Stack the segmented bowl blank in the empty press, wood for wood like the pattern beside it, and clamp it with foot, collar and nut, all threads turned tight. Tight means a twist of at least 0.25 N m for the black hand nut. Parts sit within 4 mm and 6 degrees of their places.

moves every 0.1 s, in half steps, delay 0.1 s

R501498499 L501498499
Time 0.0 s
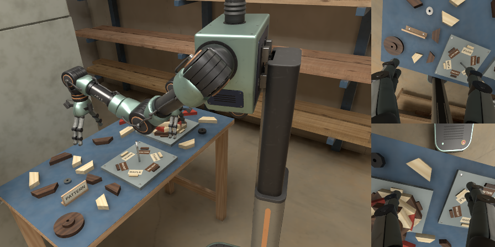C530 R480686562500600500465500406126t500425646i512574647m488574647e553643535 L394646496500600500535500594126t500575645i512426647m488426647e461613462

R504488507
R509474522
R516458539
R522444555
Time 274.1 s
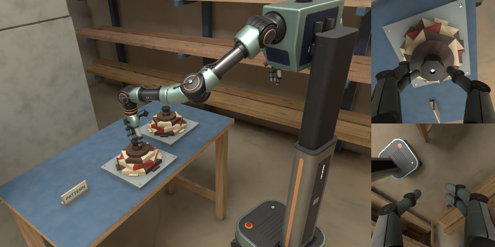C530 R630673666500600500488500599047t500467646i512532647m488532647e686638614 L431682532500600501580500440053t500536645i512466646m488465646e504608503

L503496500500388500500
L503496500500388500500
L503498500500388500500
L503498500501388501500
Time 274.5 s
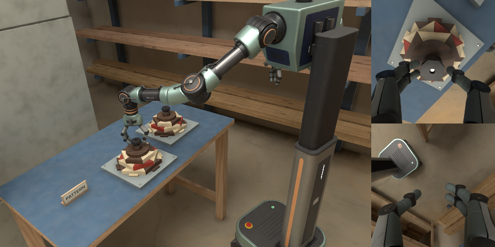C530 R630673666500600500488500599047t500467646i512532647m488532647e686638614 L431682532500600501600500509053t500536645i512466646m488465646e504608503

L503496500501386501500
L503496500500386500500
L503496500501388499500
L503498500500388500500
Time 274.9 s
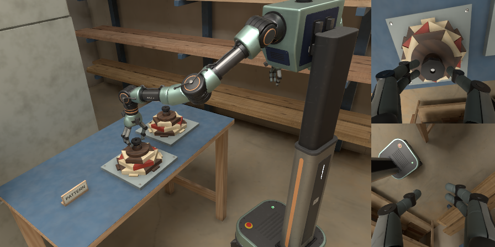C530 R630673666500600500488500599047t500467646i512532647m488532647e686638614 L431682532499600500558500581053t500536645i512466646m488465646e504608503

L501498499500388500500
L501498499501390501500t500498500i500501500m500501500
L501496499501398501500t500495500i500505500m500505500
L501496499500412500500
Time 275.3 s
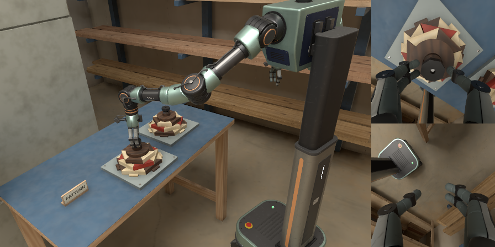C530 R630673666500600500488500599047t500467646i512532647m488532647e686638614 L431682532499600500479500598052t500535645i512466646m488466646e504608503

L503496500500444500500t500495500m500505500
L503498500500478500500t500495500i500505500m500505500
Lt500495500m500505500
Lt500501500i500505500m500501500
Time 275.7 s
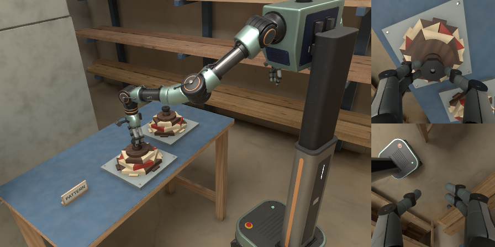C530 R630673666500600500488500599047t500467646i512532647m488532647e686638614 L431682532499600500447500585042t500530646i512471646m488471647e504608503

Lt500494498i500504499m500504499
Lt500485495i500510497m500511497
Lt500476492i500516495m500517495
hold
L504496499500522500500t500477492i500516495m500517495
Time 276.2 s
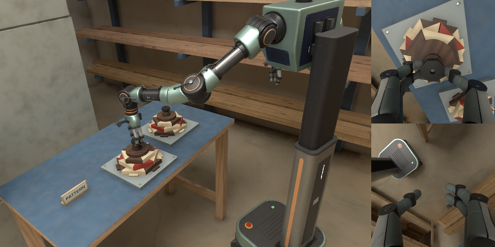C530 R630673666500600500488500599047t500467646i512532647m488532647e686638614 L431682532499600499448500585038t500528645i512473646m488473646e504608503

L504496499500554500500
L504496499500582500500
L504496499500602500500
L504496499499610501500
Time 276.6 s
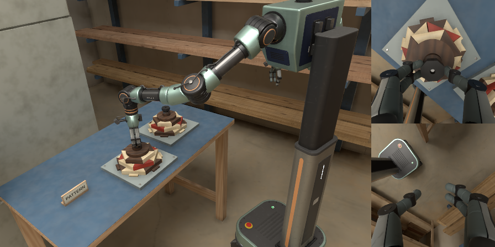C530 R630673666500600500488500599047t500467646i512532647m488532647e686638614 L431682532499600500502500600038t500528645i512473646m488473646e504608503

L504496499500612503500
L504496499500614500500
L504496499500614500500
L504496499500610500500
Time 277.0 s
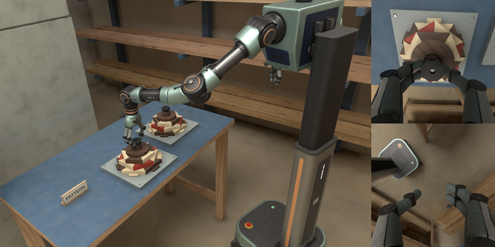C530 R630673666500600500488500599047t500467646i512532647m488532647e686638614 L431682532499600501576500565038t500528645i512473646m488473646e504608503

L504496499500614500500
L504496499500614500500
L504496499500614500500
L504496499500612500500
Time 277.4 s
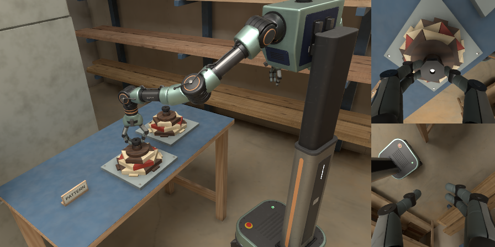C530 R630673666500600500488500599047t500467646i512532647m488532647e686638614 L431682532500600501599500485038t500528645i512472646m488473646e504608503

L504496499500612500500
L504496499500610500500
L504496499500612500500
L504496499500610500500
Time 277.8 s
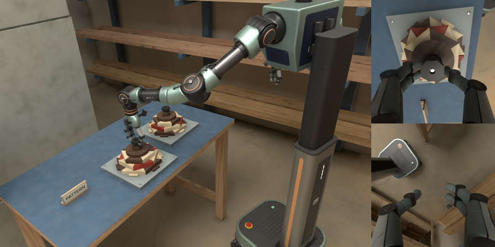C530 R630673666500600500488500599047t500467646i512532647m488532647e686638614 L431682532501600501554500416038t500528645i512472646m488473646e504608504

L504496499500604500500
L504496499500590500500
L506496500499578501500
L506496500499564501500
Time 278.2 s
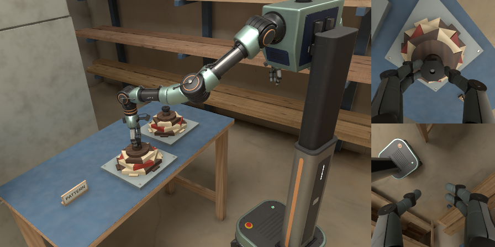C530 R630673666500600500488500599047t500467646i512532647m488532647e686638614 L431682532501600500488500401038t500528645i512473646m488473646e504608504

L504496499500550500500
L504496499500538500500
L506496500500522500500
hold
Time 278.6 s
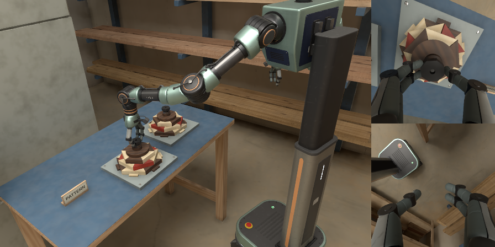C530 R630673666500600500488500599047t500467646i512532647m488532647e686638614 L431682532501600499460500408038t500528645i512473646m488473646e504608505

hold
L506496500500516500500
L506496500500534500500
L504496499500546500500
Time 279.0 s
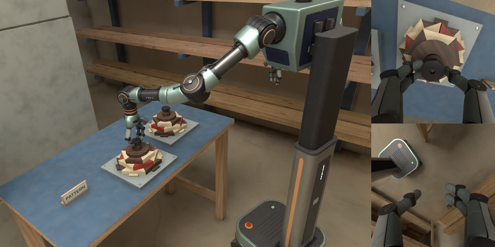C530 R630673666500600500488500599047t500467646i512532647m488532647e686638614 L431682532501600499449500414038t500528645i512473646m488473646e504608505

L504496499501554501500
L506496500501558501500
L504496499499560501500
L504496499499560501500
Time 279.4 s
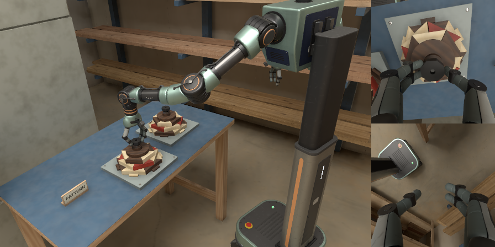C530 R630673666500600500488500599047t500467646i512532647m488532647e686638614 L431682532500600499419500441038t500528645i512473646m488473646e504608504

L504496499500560500500
L504496499500562500500
L504496499499560501500
L504496499499560501500
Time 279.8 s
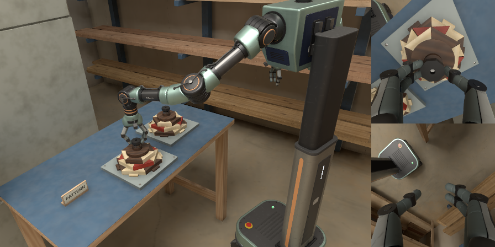C530 R630673666500600500488500599047t500467646i512532647m488532647e686638614 L431682532500600499402500481038t500528645i512473646m488473646e504608504

L504496499500560500500
L506496497500552500500
L504496496499542501500
L504496496499528501500
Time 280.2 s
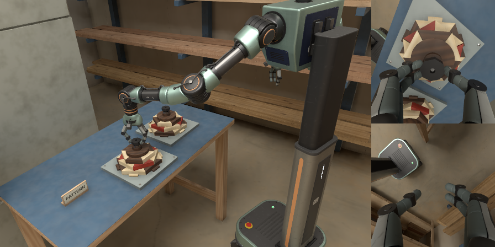C530 R630673666500600500489500599047t500467646i512532647m488532647e686638614 L431682533499600499401500517038t500528645i512472646m488473646e504608504

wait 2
Lt500483495i500514497m500512497
Lt500494499i500505499m500504499
Lt500501500i500499500m500499500
Lt500502500i500498500m500498500
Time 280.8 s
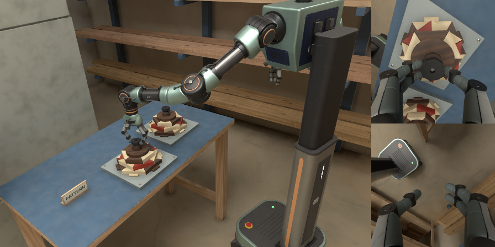C530 R630673666500600500488500599047t500467646i512532647m488532647e686638614 L431682533499600499402499521040t500529645i512471646m488473646e504608504

Lt500502500i500497500m500497500
L503498497t500503500i500496500m500496500
Lt500506500i500494500m500492500
Lt500506500
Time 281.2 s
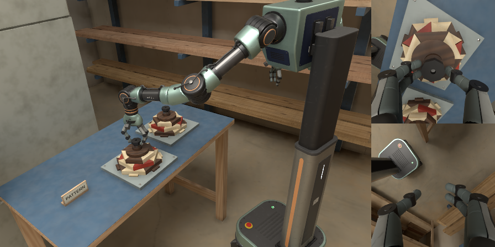C530 R630673666500600500488500599047t500467646i512532647m488532647e686638614 L431682532499600499403500522047t500533645i512468646m488469646e504608504

Li500496500
hold
L503494500
L503480500
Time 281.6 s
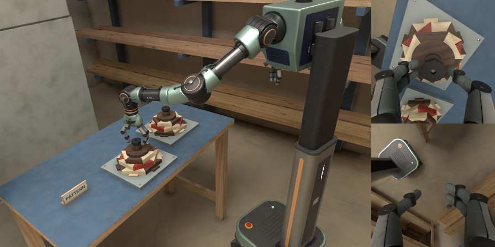C530 R630673666500600500488500599047t500467646i512532647m488532647e686638614 L431682532499600499403499522057t500538645i512464646m488463646e504608504

L503466495500498500500
L498460477501490499500
L497464454501480499500
L492474422500464500500
